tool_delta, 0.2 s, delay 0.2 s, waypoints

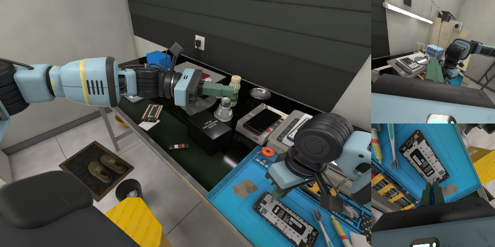R 240 431 218, -1 100 1, -95 -1 -31, 7. L 104 219 366, 97 0 -23, -23 -1 -97, 0. Base. Camera 506, 0 66 75, 100 0 0

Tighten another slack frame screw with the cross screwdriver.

R500500506500500505497 L500500500500500500501 B500500500
